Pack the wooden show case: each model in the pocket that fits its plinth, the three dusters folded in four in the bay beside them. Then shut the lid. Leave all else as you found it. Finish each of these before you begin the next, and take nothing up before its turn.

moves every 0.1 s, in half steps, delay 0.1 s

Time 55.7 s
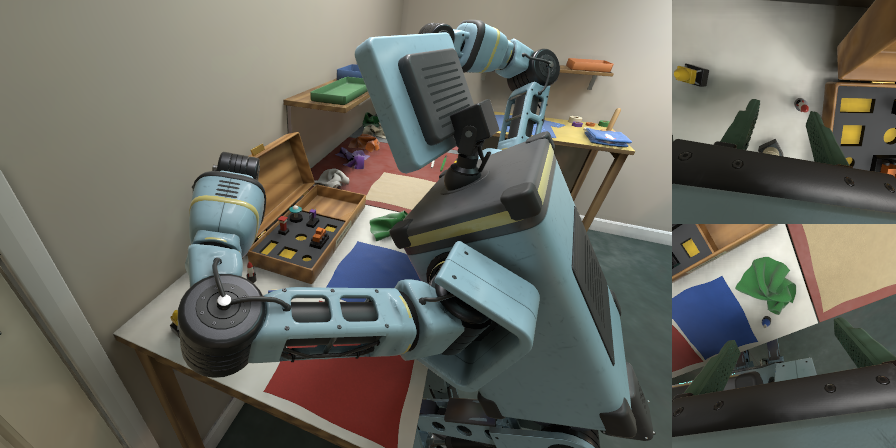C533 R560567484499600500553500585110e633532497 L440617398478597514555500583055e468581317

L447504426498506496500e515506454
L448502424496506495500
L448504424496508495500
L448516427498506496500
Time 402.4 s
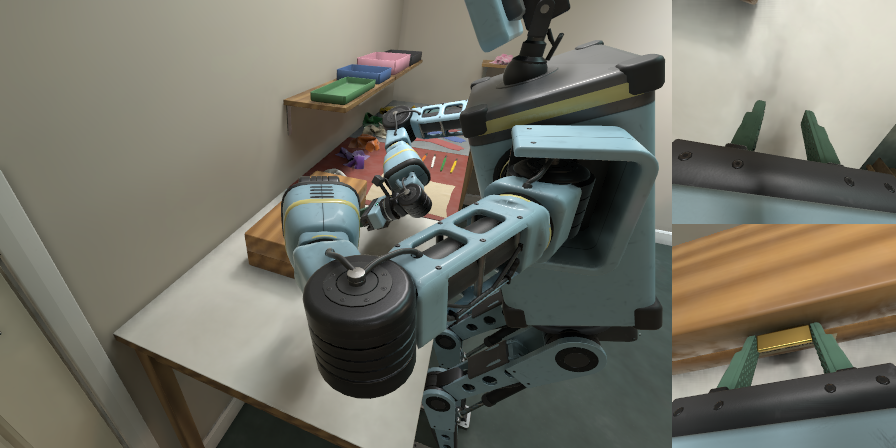C533 R509630457421552532537500593060e551575513 L494622378500600500594500465043e508558303

R500500503500502497500
hold
hold
hold
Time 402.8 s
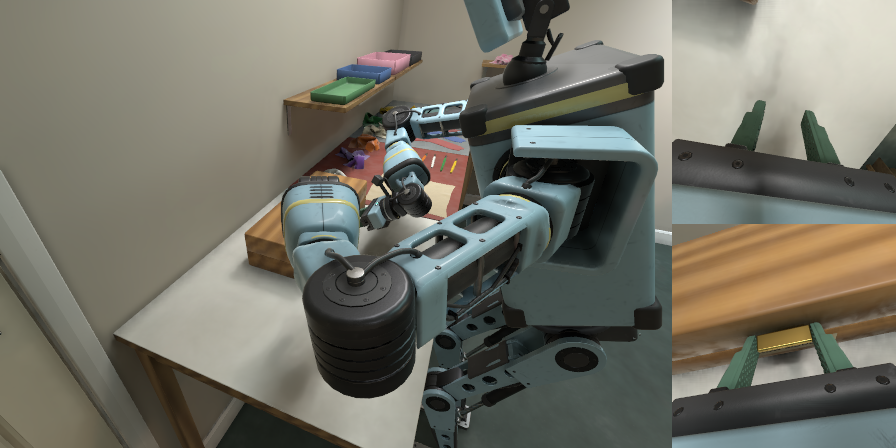C533 R509630457421553531537500593060e551575513 L494622378500600500594500465043e508558303

R502500504501502498522
hold
hold
hold
R502498497
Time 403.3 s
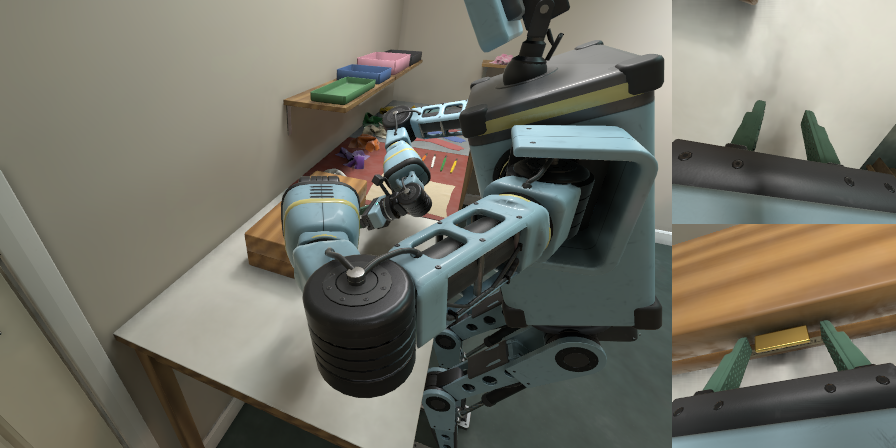C533 R510630458421553532538500593082e552575513 L494622378500600500594500465043e508558303

R509494494
R517488493
R527480492
R531474490500500500504
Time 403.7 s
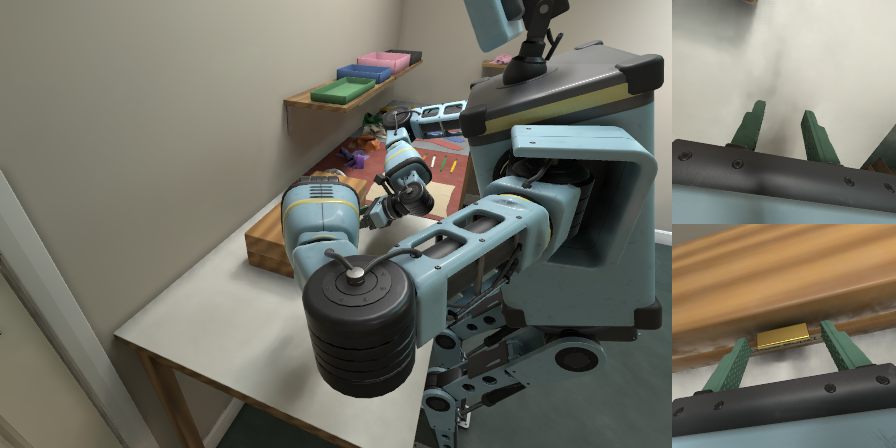C533 R512628457422553532538500593082e551575513 L494622378500600500594500465043e508558303

R532470493498500496500
R529468496497500493500e498486503
R527466500497502490500e497482505
R526464498497502490500e500484507
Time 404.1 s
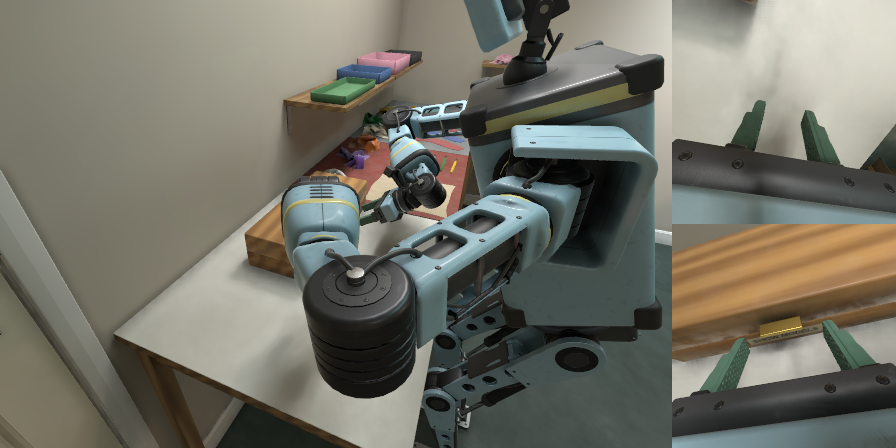C533 R519622455423556531538500593086e551573513 L494622378500600500594500465043e508558303

R526464501497500490500e503486510
R526464501496500492503e500480507
R526466501497500493500e492468501
R524464500499500492500e490456498
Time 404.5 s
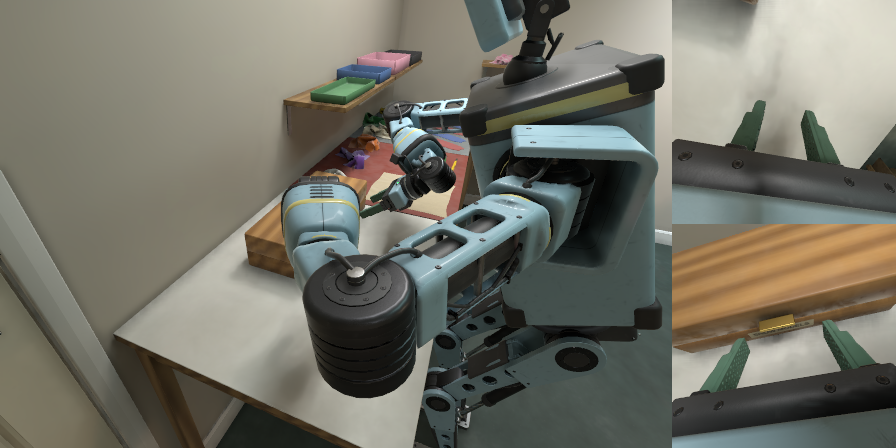C533 R525614456428562530538500592089e551568515 L494622378500600500594500465043e508558303

R522470500499502492500e490458500
R517476500497502493500e494466498
R513482499e494476498
R507488500500500497500e497484500
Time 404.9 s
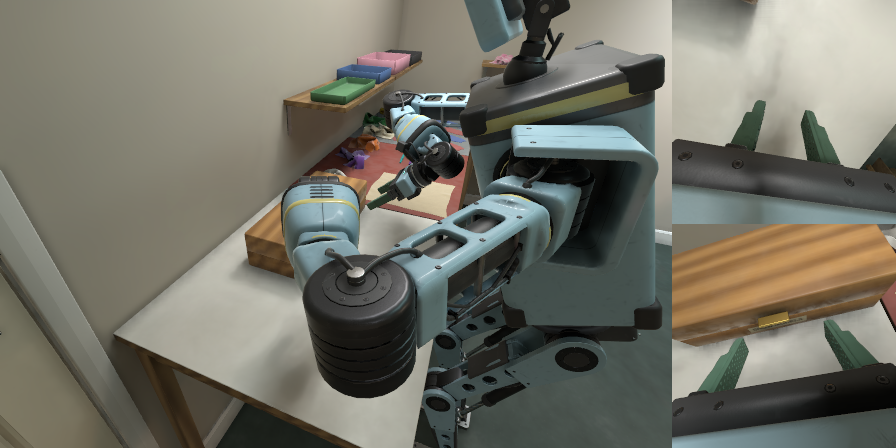C533 R529608456431566529539499592089e549561514 L494622378500600500594500465043e508558303

R503496500
hold
hold
hold
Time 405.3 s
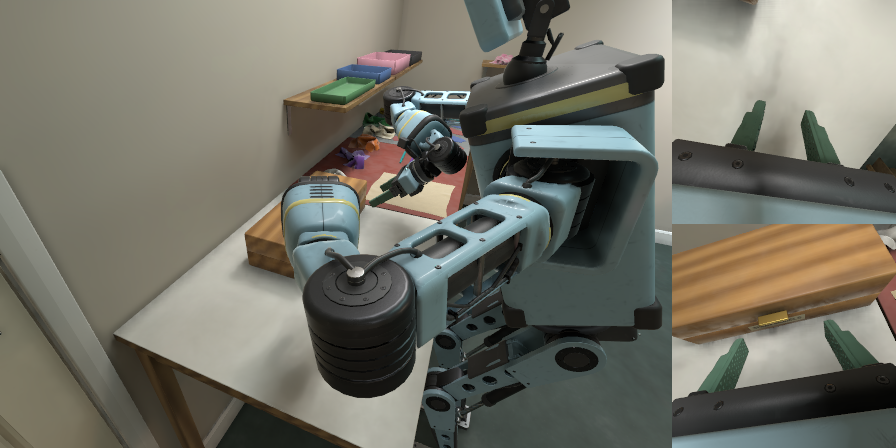C533 R530607456432567529539499592089e549560514 L494622378500600500594500465043e508558303

hold
hold
hold
hold
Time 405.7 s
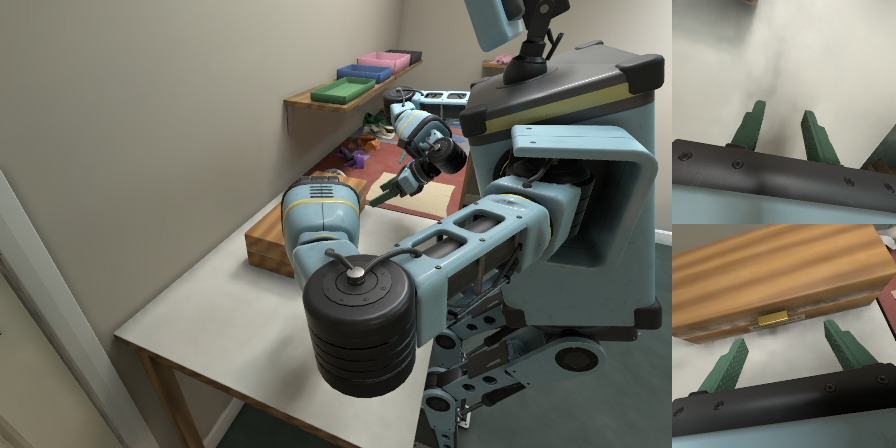C533 R530607456432567529539499592089e549560514 L494622378500600500594500465043e508558303

hold
hold
hold
hold
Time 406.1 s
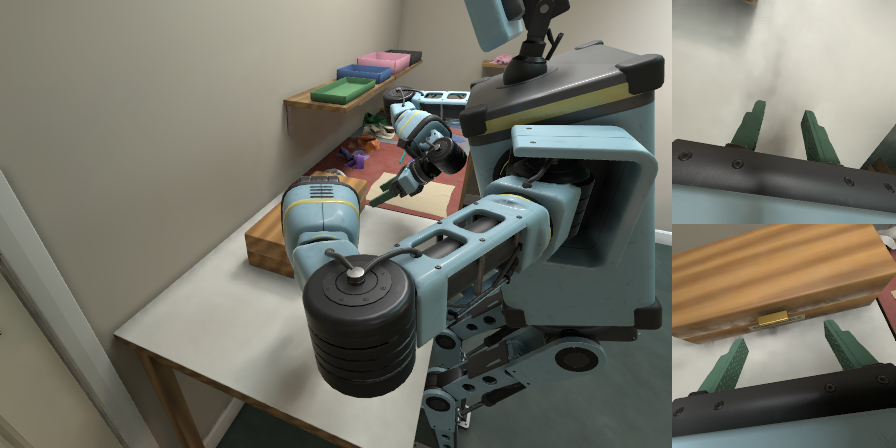C533 R530607456432567529539499592089e549560514 L494622378500600500594500465043e508558303

done
